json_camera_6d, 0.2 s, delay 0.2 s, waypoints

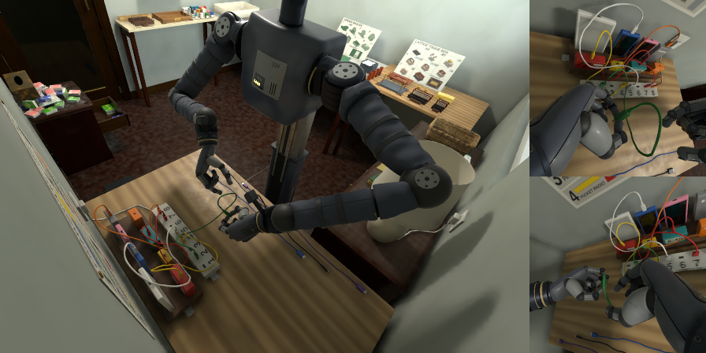R -127 30 774, 69 72 3, -72 69 -12, 15, tips 15 26 125, 16 67 126, 6 43 74, -10 40 66, -22 39 60. L -110 119 778, -43 -26 87, 67 -73 11, 0, tips 18 -36 106, 20 -55 108, 7 -45 63, -10 -42 56, -22 -42 51. Base. Camera 856, 12 -68 -72
{"right": {"position": [-0.127, 0.030, 0.774], "rotation": [0.109, -0.060, -0.992, -0.716, 0.687, -0.120], "gripper": 0.015, "thumb": [0.015, 0.026, 0.125], "index": [0.016, 0.067, 0.126], "middle": [0.006, 0.043, 0.074], "ring": [-0.010, 0.040, 0.066], "little": [-0.022, 0.039, 0.060]}, "left": {"position": [-0.110, 0.119, 0.778], "rotation": [-0.608, -0.626, -0.488, 0.671, -0.734, 0.106], "gripper": 0.000, "thumb": [0.018, -0.036, 0.106], "index": [0.020, -0.055, 0.108], "middle": [0.007, -0.045, 0.063], "ring": [-0.010, -0.042, 0.056], "little": [-0.022, -0.042, 0.051]}, "base": [0.000, 0.000, 0.000]}

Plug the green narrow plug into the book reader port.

{"right": {"position": [-0.123, 0.044, 0.768], "rotation": [0.109, -0.061, -0.992, -0.716, 0.687, -0.121], "gripper": 0.015, "thumb": [0.015, 0.025, 0.125], "index": [0.016, 0.068, 0.126], "middle": [0.007, 0.044, 0.074], "ring": [-0.010, 0.040, 0.066], "little": [-0.021, 0.039, 0.060]}, "left": {"position": [-0.110, 0.119, 0.778], "rotation": [-0.608, -0.627, -0.487, 0.672, -0.733, 0.106], "gripper": 0.000, "thumb": [0.020, -0.047, 0.100], "index": [0.021, -0.045, 0.101], "middle": [0.007, -0.045, 0.063], "ring": [-0.011, -0.042, 0.057], "little": [-0.021, -0.042, 0.051]}, "base": [0.000, 0.000, -0.001]}
